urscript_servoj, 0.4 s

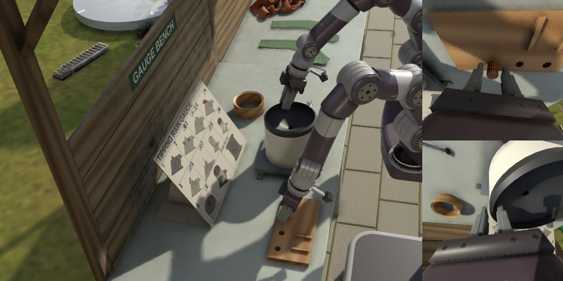R joints -23 7 31 94 -3 28 2, 471 -18 182, 32 11 -94, -39 92 -2, 22. L joints 32 14 43 101 60 15 -101, 403 348 46, 31 -7 -95, 20 98 0, 40. Torso joints 715. Base. Camera 178 1436 1274, 29 -71 -64, -95 -29 -11
servoj([-0.4039, 0.1235, 0.5423, 1.6429, -0.0464, 0.4885, 0.0387]) # right
rq_move(195) # right
servoj([0.5669, 0.2476, 0.7578, 1.7623, 1.0410, 0.2626, -1.7635]) # left
rq_move(147) # left
set_torso([0.715])
set_base([0.000, 0.000, 0.0000])

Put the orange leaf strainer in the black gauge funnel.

servoj([-0.4029, 0.1231, 0.5442, 1.6448, -0.0393, 0.4839, 0.0284]) # right
rq_move(161) # right
servoj([0.5673, 0.2463, 0.7578, 1.7637, 1.0408, 0.2632, -1.7636]) # left
rq_move(215) # left
